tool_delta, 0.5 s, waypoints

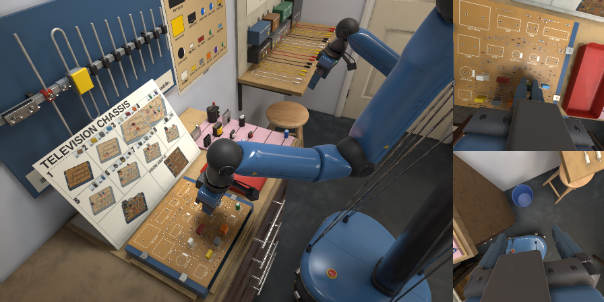R 346 590 1018, -23 96 19, 64 0 77, 94. L -73 618 434, -23 97 13, 48 0 88, 12. Base. Camera 707, -3 69 72, 100 4 0

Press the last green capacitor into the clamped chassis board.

R500500500 L496491511501500500488 B500500500
